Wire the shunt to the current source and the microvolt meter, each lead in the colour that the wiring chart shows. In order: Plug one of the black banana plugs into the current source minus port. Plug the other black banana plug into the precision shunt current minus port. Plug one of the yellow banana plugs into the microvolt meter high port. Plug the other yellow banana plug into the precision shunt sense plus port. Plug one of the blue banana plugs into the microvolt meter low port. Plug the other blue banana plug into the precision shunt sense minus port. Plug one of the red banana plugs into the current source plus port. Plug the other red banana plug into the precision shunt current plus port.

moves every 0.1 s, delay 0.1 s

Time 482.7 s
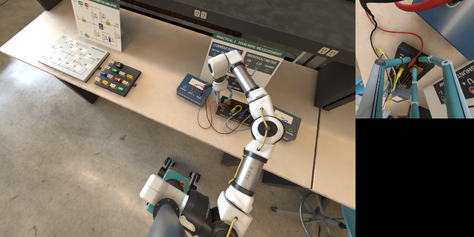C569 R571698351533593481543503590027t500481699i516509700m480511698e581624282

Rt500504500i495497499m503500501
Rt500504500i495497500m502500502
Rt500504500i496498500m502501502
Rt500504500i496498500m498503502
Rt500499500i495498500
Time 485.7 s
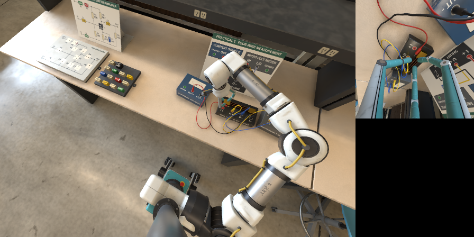C569 R569678344541591506532479592024t500481699i516509700m484509699e591605266

R509522523480505506500
R507530519485504505500
R504530511491502503500
R502523505
R500513501
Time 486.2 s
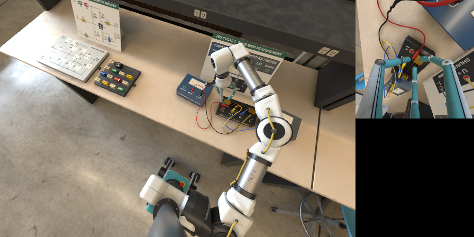C569 R572688349533593482539504592028t500480700i518510700m483510699e581617278

hold
hold
hold
R498508499
R498515499
R499521499
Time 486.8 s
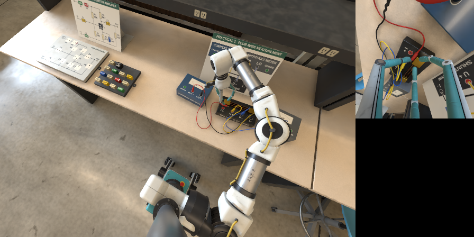C569 R572691350534593483538503592028t500480700i518510700m483510699e582619279

R499521500
R499518500
R499515500t500503500i497499500m502499500
R499511499t500505500i495498500m503499501
Rt500505500i496497500m503500501
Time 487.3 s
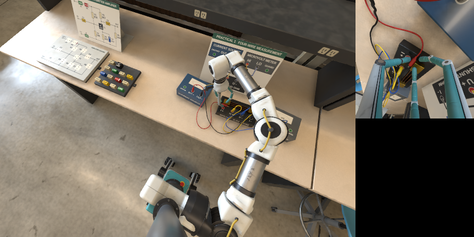C569 R573698350534592483538503592028t500481700i517510700m481509698e583623281

Rt500505500i496497500
Rt500505500i496497500m503500501
Rt500505500i495498500m503501502
Rt500500499i495498500m498503502
Rt500499499i496497500
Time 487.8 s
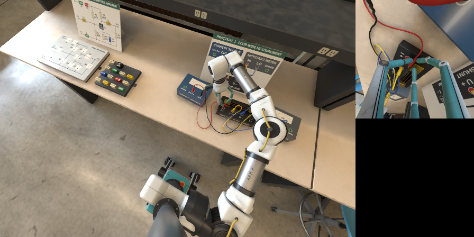C569 R573698351535592483538502592018t500488700i510506700m480510698e583623281

Ri496497500m498503502
Ri496497500m497504503
Rt500504498i494497497m503501501
Rt500507498i492495496m506499501
Rm507499500
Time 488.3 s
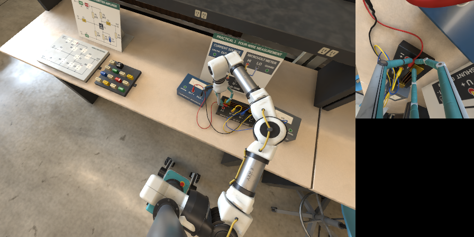C569 R573699351535592483538502592016t500487699i504503700m478510697e583623281

Rm506499501
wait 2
R501505499t500502500i497498499m503499501
R501504499t500500499i499500500m500500501
R501503499t500499500i501501500m499500500
Rt500499500i502501500m498501500
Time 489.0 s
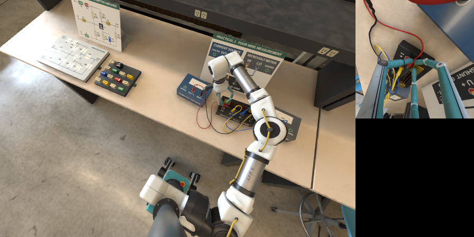C569 R573699351534592483538503592015t500487698i503503699m479509696e583623281

Rt500498500i502501500m497502501
Ri502501500
Rt500499500
R500502499500501501500m496502502
R500502499500505501500m496503502
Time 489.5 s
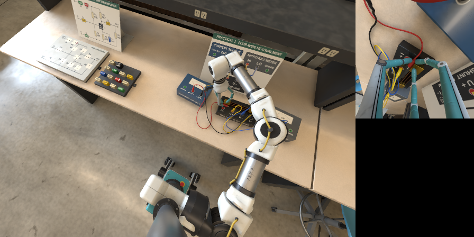C569 R573699350534592483538503592018t500485698i506505699m479510695e583623281

R500503499500509501500m495503502
R500504499500508500500m495503503
R500506499t500500501i500499501m495505505
Rt500502501i498497501m499503505
Rt500503501i497497501m499502504
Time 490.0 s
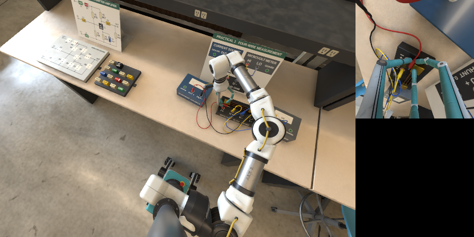C569 R572699350533593481546502589020t500485699i506504699m477512696e582624281

Rt500505500i496498500m501501503
Rt500505500
Rt500500499
Rt500499500
Rt500499500
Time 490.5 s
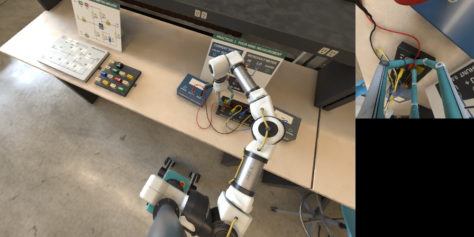C569 R573699351533592481546502589015t500488699i503503700m477512697e582624282

hold
Ri498498499m497503502
Rt500508497i490494495m506498500
hold
Rt500506498
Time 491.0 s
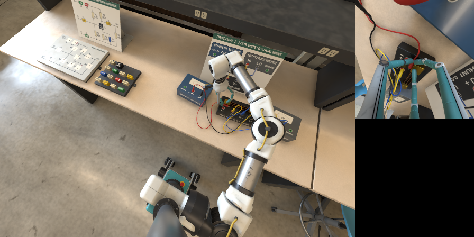C569 R573699351533592481546502589014t500489699i502502699m477511696e582624282

Rt500505499i491494496m507498501
Rt500506498i489493495m508497500
Rt500507498i488492495m510496500
Rt500508497i486491493m511496499
Rt500509497i485491493m513495499
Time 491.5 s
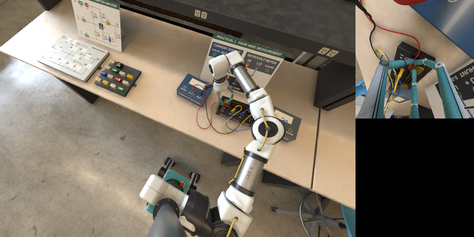C569 R573699351533592481546502589013t500491698i502502700m477511697e582624282

Rt500510496i484490492m514494498
R501502498t500511496i482489491m515493498
R501492497t500512495i481488490m517492497
R500478493502499501500t500513495i480487489m518491496
R497461486506498499500t500514495i478486488m516493496
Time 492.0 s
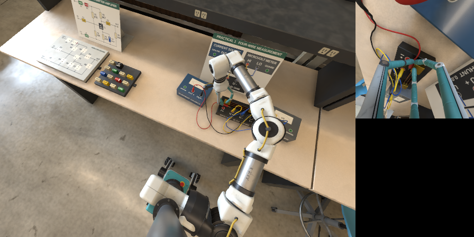C569 R572698350533593481546503589002t500495696i501501699m487506695e582624281

R494451476514495495500e522455466
R489453468522491492500t500513496i480485488m508496498e530449453
R488466468522490492500t500496503i504498500m495503505
R491481479515493495500t500497503
Rt500499502i503497500m498502503
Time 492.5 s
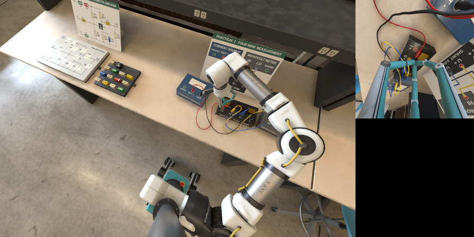C569 R570681342541591507536477591003t500494698i501504700m489506698e591607267

Rt500503501m502499501
Rt500504501m503498501
Rt500504500m504498501
Rt500499499i503500499m505497500
R500496502498500500500t500493499i508502499m499501499
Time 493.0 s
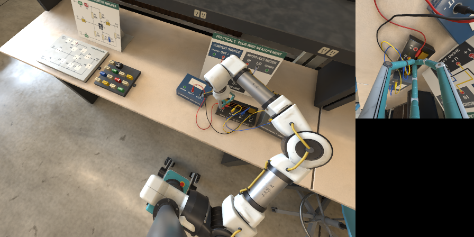C569 R569680341541590510534474590002t500495700i503504700m491505700e593604264

R503493506495499501500t500487499i512505499m493505499
R506494512489498502500t500488500i511506500m490506500
R510500518483497504500
R511513521481497505500
R510525520482497505500
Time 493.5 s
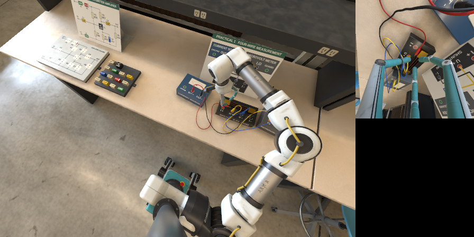C569 R571679345538592498533488594027t500480699i517510699m483510699e589607268

R507530513488497503500
R503528507494498502500
R501518502498499500500
R500509500
hold
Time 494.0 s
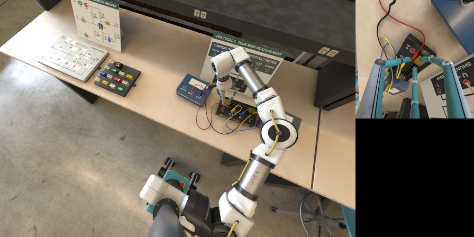C569 R574690348535593486530504595028t500480699i517510699m482510699e584617276

hold
hold
R499506499
R498514500
R498521500
R499521500
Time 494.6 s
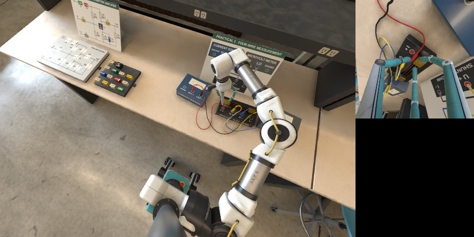C569 R574692348535593486530503595028t500480699i517510699m482510699e585618277

R499519499
R499514499500500501500t500503500i498499500m502498500
R498510499t500505500i496498500m503498501
Rt500505500i496498500m503499501
Rt500505500i496498500
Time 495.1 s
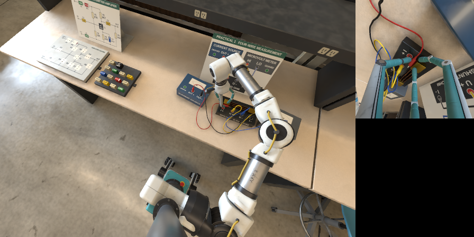C569 R574698349535593486530502595026t500483699i515509699m480510698e586621279

Rt500505500i496498500m504500501
Rt500505500i496497500m504500501
Rt500501500i500499500m500502501
Rt500504498i494496497m507498499
Rt500505498i492495497m509497499
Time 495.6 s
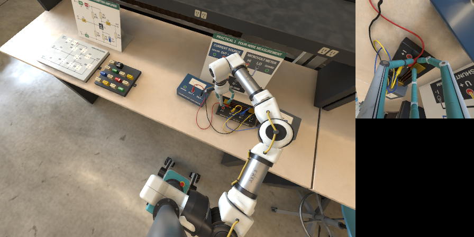C569 R574698350536592487530502595019t500490700i512507700m479510698e586622279

Rt500505498
hold
Ri492496497
hold
hold
R501506498t500502500i496498499m505498500
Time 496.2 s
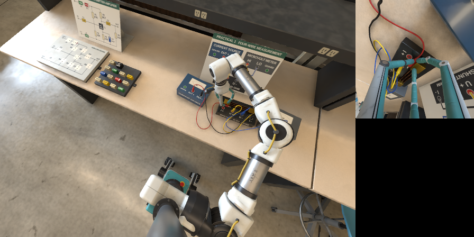C569 R574698349535593487530502595017t500492698i511506699m479510697e586622279

R501504498t500499500i500500501m500500501
Ri501501500m499500500
Rt500498500i501501500m498501501
Rt500498500i502501500m498501501
R500503499499501500500
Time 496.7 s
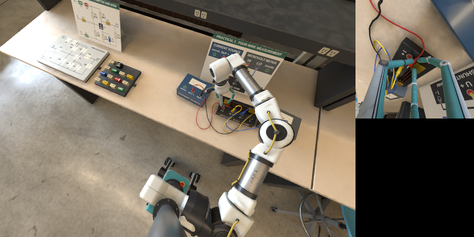C569 R574698349535593486530503595020t500490698i512507699m479511696e586621278

R501503501499505500500m497501502
R502503502500509500500m496501502
R502505501500509501500m496502502
R501506500t500497501i497499500m497504503
R501507499i495498500m500503503
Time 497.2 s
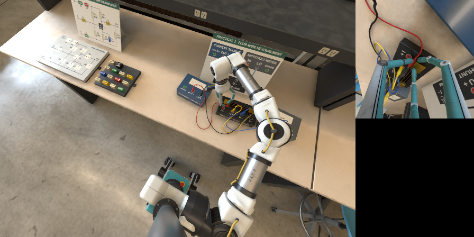C569 R575699349534593483538503593022t500488698i514507700m478510696e585622279

Ri499500500m500502503
Rt500499501
R501507499m501502503
hold
Rt500503499i496498499m500503502
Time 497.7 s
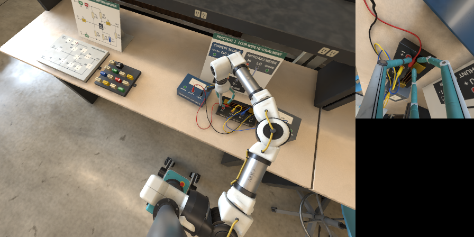C569 R575699350534593483539502592024t500484700i513507700m478510697e585623280

Rt500508497i490495496m506499500
hold
Ri491496497
Rt500503499i490496497
Ri490497497m507499500
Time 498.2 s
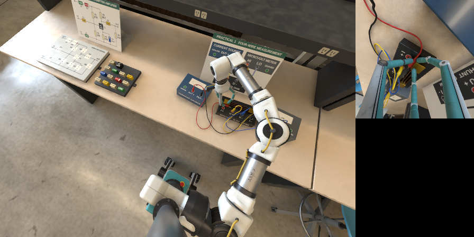C569 R575699350534593483539502592020t500488698i512506699m478510696e585623280

hold
Rm508499500
Ri490498497m509499500
hold
Rm508500500
Rt500503500
hold
Ri489499497m509499500
Rm510499500
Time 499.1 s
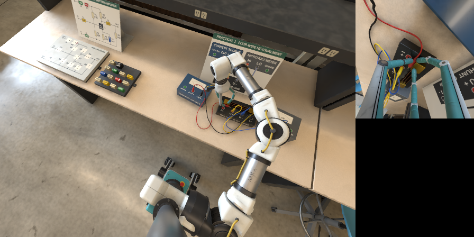C569 R575699350534593483539503592021t500488699i511506699m478510697e585623280

Rm509499500
Rt500502499m509500500
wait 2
Rt500502500m508500500
hold
Rm509500500
Rm510500500
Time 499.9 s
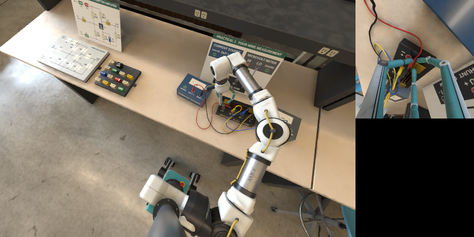C569 R575699350534593483539503592021t500488699i511506699m478511697e585623280

hold
Rm509500500
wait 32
Ri490499497
R501505499t500501500i495499499m504500500
R501503499t500499500i501500500m500500501
Ri501501500m499501500
hold
hold
hold
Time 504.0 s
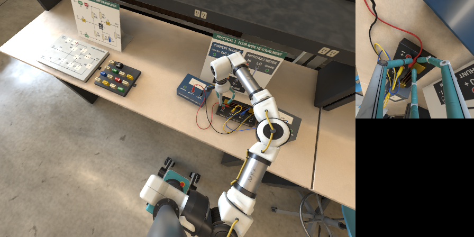C569 R575699349533593483539503592022t500487699i513507699m478510696e585623279

R500504499
R500506499t500498500i500501500m497504504
Rm499503504
Rt500499501
Rt500499500m501502503
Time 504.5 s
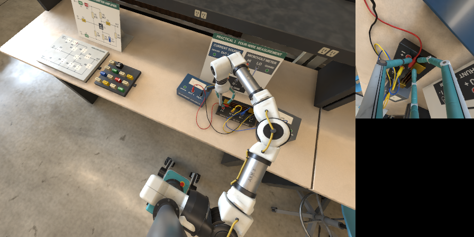C569 R574699350533593483539503592024t500484699i513507699m477511696e585623280

Rt500499500
hold
Rm501502503
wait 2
R501507499t500501500i498499500m499503502
Rt500508498i490494497m507498500
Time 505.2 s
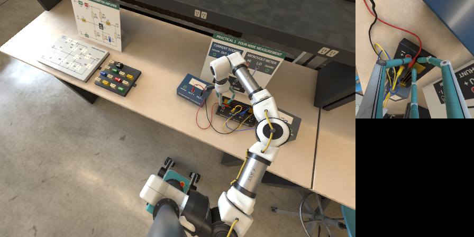C569 R575699350534593483539502592025t500483699i513508699m478510697e585623280

Rt500515495i481489492m517493497
Rt500506498i489494496m510498500
Rt500501500i492498497m507500501
Rt500499500
Ri492500497m507500500
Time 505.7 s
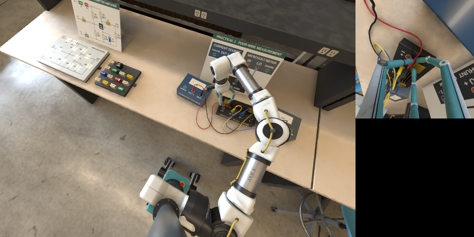C569 R575699350534593483539502592019t500489698i511505699m478510697e585623280

Ri492500498
Rt500501500i492501498
Ri491501498m508500500
Rm508499500
Ri491501498
Rt500500501
hold
Ri491502498m509499500
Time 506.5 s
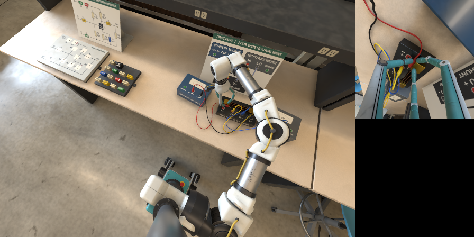C569 R575699350534593483539503592020t500488698i511505698m478510697e585623280

Rm510498500
hold
Ri491501498m509499500
Rm508500500
Rm509499500
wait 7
Rm509499499
Rt499500500
Rm511499499
